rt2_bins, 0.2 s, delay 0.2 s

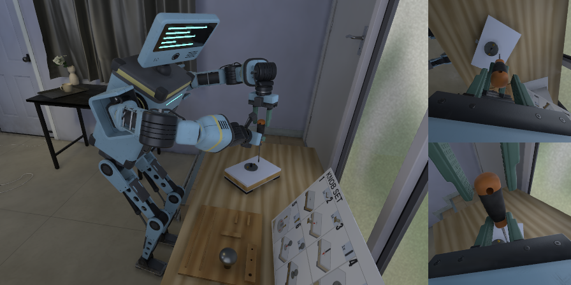R 575 -34 219, 39 83 -39, 92 -39 8, 26. L 574 -22 287, 5 -6 -100, 92 -38 7, 48. Base. Camera 650 -1007 692, -24 85 -47, 96 29 3

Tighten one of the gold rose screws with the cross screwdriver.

0 128 128 128 128 128 128 254 128 128 126 128 128 128 144 128 128 128
